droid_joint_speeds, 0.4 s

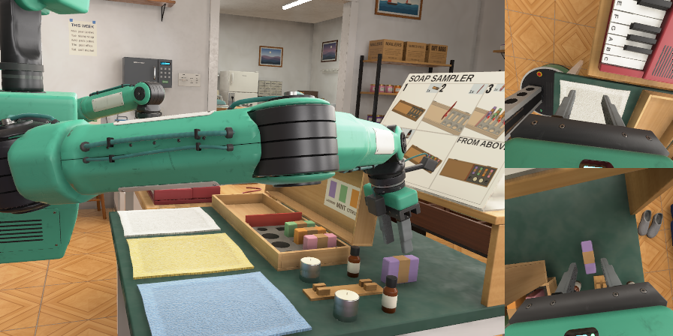R joints 103 39 -105 80 -91 71 -138, 750 -264 88, 30 0 -95, 0 -100 0, 46. L joints 112 90 -92 137 105 -103 -42, 346 393 145, 0 0 -100, 100 -1 0, 51. Torso joints 455. Base. Camera 154 -957 379, 36 92 -17, 93 -36 5

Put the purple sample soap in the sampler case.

[-0.03, -0.01, 0.00, -0.03, -0.01, -0.02, -0.01, 0.58, 0.00, 0.00, 0.00, 0.00, 0.00, 0.00, 0.00, 0.54, 0.000, 0.000, 0.000, 0.000]
